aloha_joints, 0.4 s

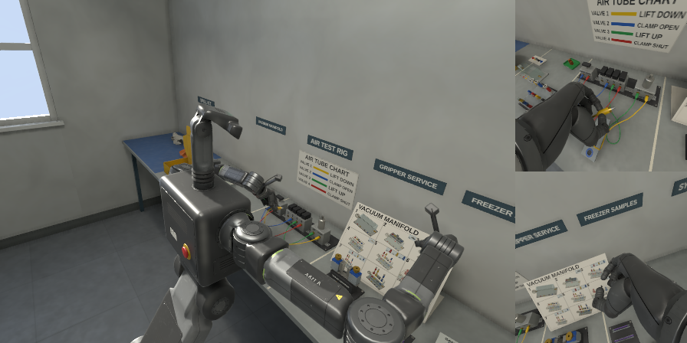R joints 91 88 -85 96 102 -37 49, 513 -445 370, 39 67 -64, 87 -49 1, 8, tips 17 31 106, 18 64 108, 6 43 74, -10 41 66, -21 39 59. L joints 68 45 -77 134 35 -103 136, 415 134 223, 28 -37 -89, -68 -72 8, 1, tips 18 -35 106, 19 -56 108, 7 -46 62, -11 -43 55, -23 -42 50. Torso joints 365. Base. Camera -345 -702 924, 55 72 -41, 80 -60 3
[1.182, 0.777, -1.342, 2.341, 0.613, -1.790, 2.369, 0.01, 0.018, -0.035, 0.106, 0.019, -0.056, 0.108, 0.007, -0.046, 0.062, -0.011, -0.043, 0.055, -0.023, -0.042, 0.050, 1.594, 1.538, -1.476, 1.670, 1.789, -0.653, 0.863, 0.08, 0.017, 0.031, 0.106, 0.018, 0.064, 0.108, 0.006, 0.043, 0.074, -0.010, 0.041, 0.066, -0.021, 0.039, 0.059, 0.365, 0.000, 0.000, 0.000]

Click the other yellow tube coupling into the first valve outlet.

[1.160, 0.818, -1.325, 2.083, 0.599, -1.712, 2.415, 0.00, 0.020, -0.051, 0.097, 0.023, -0.040, 0.097, 0.007, -0.045, 0.063, -0.011, -0.043, 0.056, -0.022, -0.042, 0.051, 1.594, 1.538, -1.476, 1.668, 1.791, -0.654, 0.861, 0.08, 0.017, 0.031, 0.106, 0.018, 0.064, 0.108, 0.006, 0.043, 0.074, -0.010, 0.041, 0.066, -0.021, 0.040, 0.060, 0.365, 0.000, 0.000, 0.000]
